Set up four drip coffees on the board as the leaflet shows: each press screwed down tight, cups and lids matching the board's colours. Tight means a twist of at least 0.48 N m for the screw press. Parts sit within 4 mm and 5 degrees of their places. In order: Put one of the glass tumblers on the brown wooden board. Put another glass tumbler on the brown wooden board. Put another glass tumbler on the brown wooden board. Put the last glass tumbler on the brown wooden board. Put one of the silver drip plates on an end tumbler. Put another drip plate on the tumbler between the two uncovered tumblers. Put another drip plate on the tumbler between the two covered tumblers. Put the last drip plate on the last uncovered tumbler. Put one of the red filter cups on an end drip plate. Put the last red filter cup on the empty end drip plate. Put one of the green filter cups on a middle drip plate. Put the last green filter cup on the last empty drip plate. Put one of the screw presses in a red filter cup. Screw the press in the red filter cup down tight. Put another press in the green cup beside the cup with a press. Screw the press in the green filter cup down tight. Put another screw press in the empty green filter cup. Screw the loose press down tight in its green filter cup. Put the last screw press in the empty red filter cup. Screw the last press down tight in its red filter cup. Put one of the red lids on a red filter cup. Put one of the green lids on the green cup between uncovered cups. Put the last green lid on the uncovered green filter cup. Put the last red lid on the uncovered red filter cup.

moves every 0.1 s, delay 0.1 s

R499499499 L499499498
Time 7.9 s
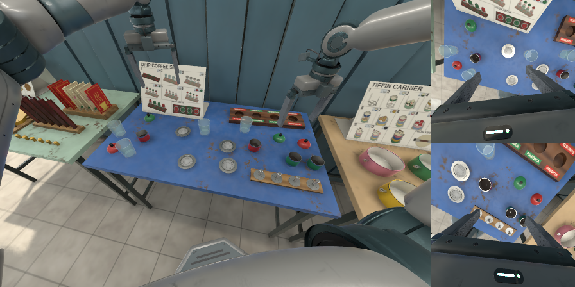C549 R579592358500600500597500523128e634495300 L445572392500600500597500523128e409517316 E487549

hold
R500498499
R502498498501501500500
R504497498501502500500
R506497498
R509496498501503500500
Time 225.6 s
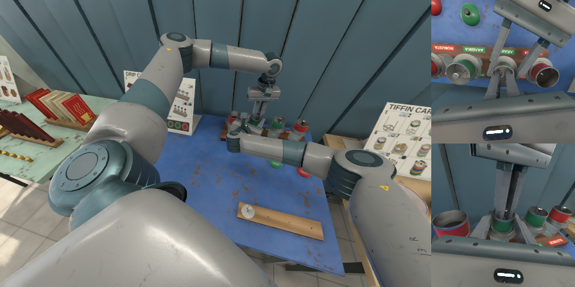C549 R554619397551525583585500448057e582574290 L552621394500600500400500508015e469540380 E544549

L500499499500573500500e502506501
L500499499500573500500
L499499499500557500500
L499499498500534500500
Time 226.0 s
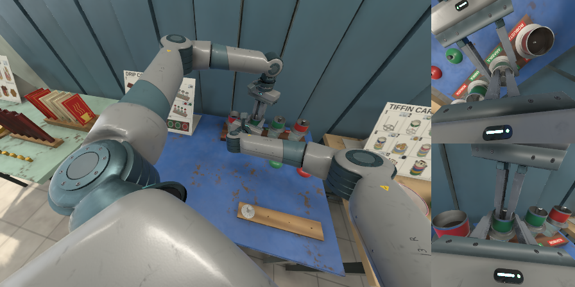C549 R554619397551524583585500448057e582574290 L552621394500600500440500580015e469542381 E544549

hold
hold
hold
hold
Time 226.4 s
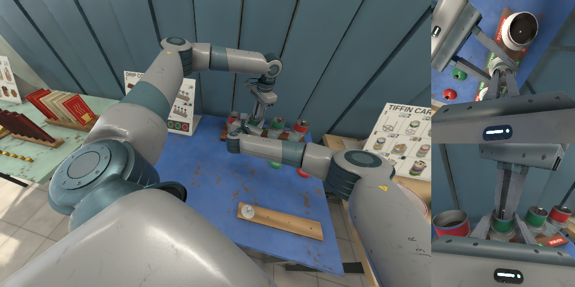C549 R554620397551524583585500448057e582575290 L552621394500600500466500594015e469543381 E544549

L500499499500500500510
L500499499500500500505
hold
hold
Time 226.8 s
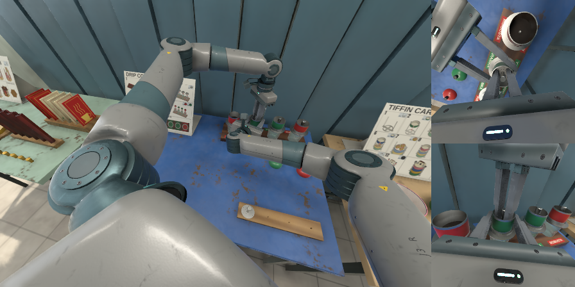C549 R554620397551524583585500448057e582575290 L552621394500600500466500594019e469543381 E544549

L500498498500493500500
L500497498500472500500e501496499
L500496498500450500500
L500496499500435500500
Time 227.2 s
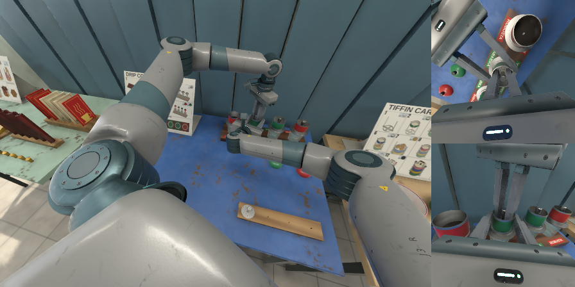C549 R554619397551524583585500448057e582574290 L552621394500600500444500583020e469541381 E544549

L500497499500429500500e502495499
L500498499500428500500
L500499498500427500500
L500498498500427500500e504499500
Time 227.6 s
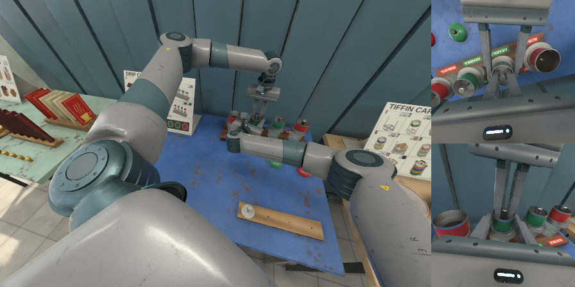C549 R554619397551524583585500448057e582574290 L552620394500600500403500525020e469540380 E544549

L500498498500427500500
R500499498 L500498499500427500500e502494499
L500499498500428500500
L500499499500428500500
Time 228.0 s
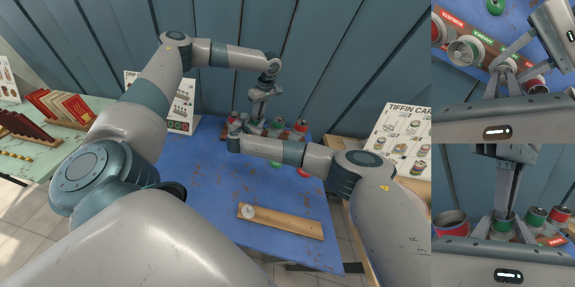C549 R554619397551524583585500448057e582574290 L552620394500600500417500445020e469539380 E544549

L500499498500428501500e504497499
L500499499500427501500
L500498499500427500500e505494499
L500498498500427500500
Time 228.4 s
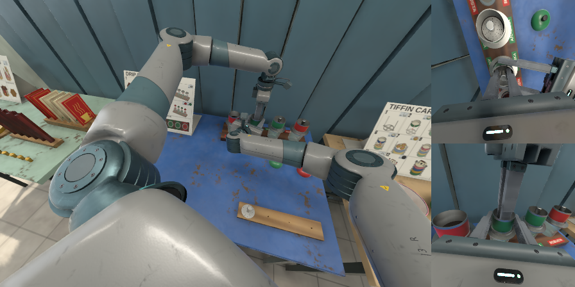C549 R554619397551524583585500448057e583574290 L552620394500600500485500401020e469537380 E544549

L500498498500427500500
L500499498500427500500e504496499
L500499499500427500500
L500499499500427500500e505495499
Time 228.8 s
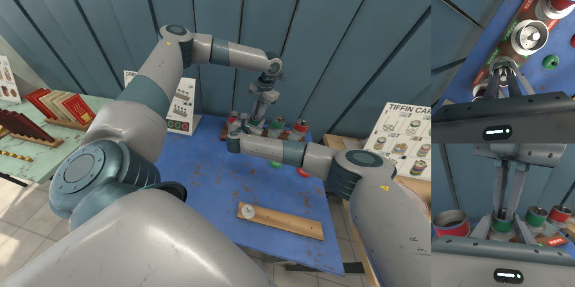C549 R554619397551524583585500448057e583574290 L552620394500600500572500430020e470535380 E544549

L500498498500428500500
L500498498500428500500e505495499
L499499498500428500500
L499499499500427500500e504493498
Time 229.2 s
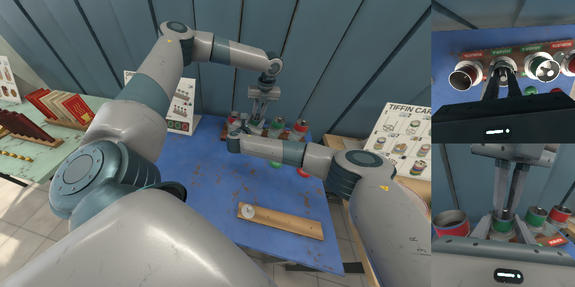C549 R554619397551524583585500448057e582574290 L552620394500600500600500506020e471533379 E544549

L500499499500427500500
L500500499500427500500
L500500498500427500500e505493498
L500501498500430500500
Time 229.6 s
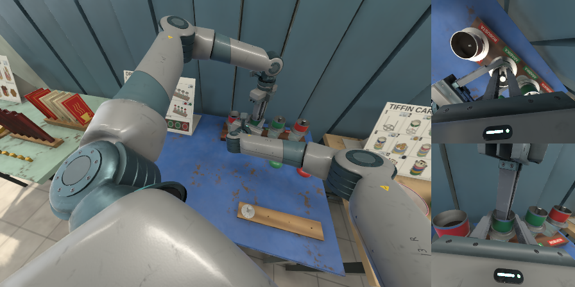C549 R554619397551524583585500448057e582574290 L552620394500600500562500579020e471530379 E544549

L500500498500448500500
L500499498500471500481
hold
hold
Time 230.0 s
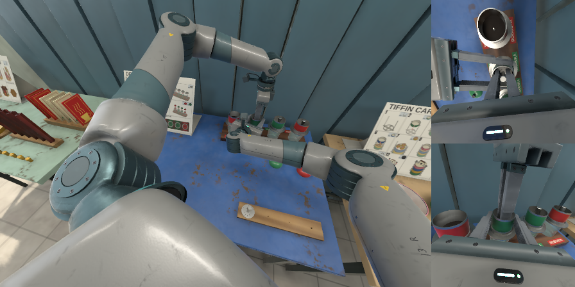C549 R554619397551524583585500448057e582574290 L552621394500600500521501598015e472529378 E544549

L500499499
L500499499501503500500
L500499499501522500500e498514503
L500499499501545500500
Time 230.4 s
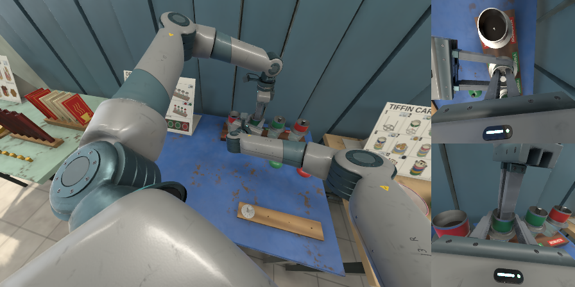C549 R554619397551524583585500448057e582574290 L552621394500600500522500598015e472529378 E544549

L500499499500563500500e495526505
L500499499500571500500
L500499499500573500500
L500499499500574500500
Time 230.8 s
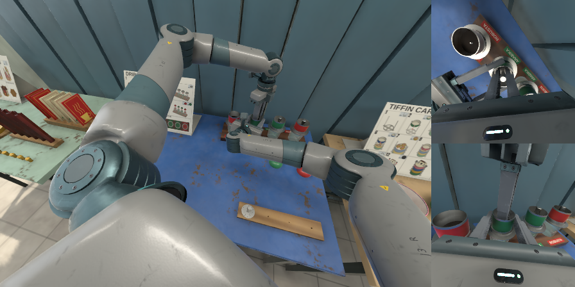C549 R554619397551524583585500448057e582574290 L552620394500600500579500561015e470535380 E544549

L500499499500574500500
L500499499500574500500e501508501
L500499499500574500500
L499499499500574500500e500503500
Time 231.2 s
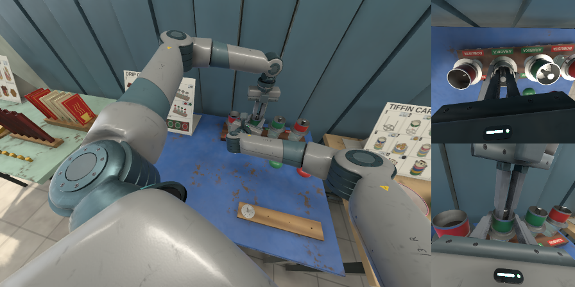C549 R554619397551524583585500448057e582574290 L552621394500600500598500481015e469539380 E544549

L499499499500574500500
L499499499500574500500
L500499499500574500500e502507501
L500499499500574500500
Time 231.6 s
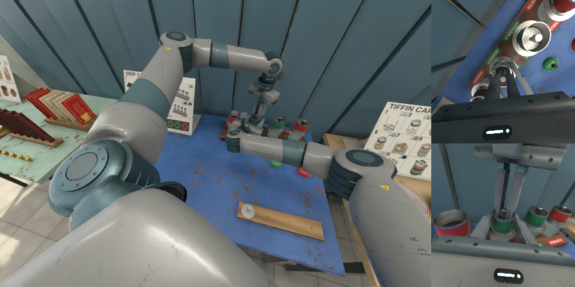C549 R554619397551524583585500448057e582574290 L552620394500600500550500413015e469539381 E544549

L500499499500574500500e500502500
L499500499500574500500
L499499499500574500500
L499499499500574500500e500504500
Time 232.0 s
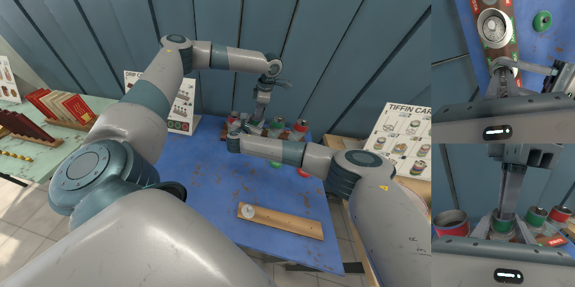C549 R554619397551524583585500448057e582574290 L552621394500600500468500405015e469541381 E544549

L499499499500574500500
L500499499500574500500
L500499499500574500500e501504500
L500499499500574500500
